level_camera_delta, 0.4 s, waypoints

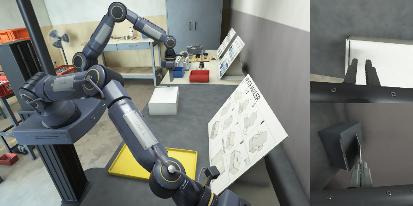R 168 407 159, 77 41 -48, 41 -91 -11, 0. L 68 394 1073, 0 100 0, -17 0 -99, 16. Base. Camera 541, -4 46 89, 100 9 0

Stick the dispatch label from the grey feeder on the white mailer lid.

R434456538500499498499 L500500501500500500500 B500500500
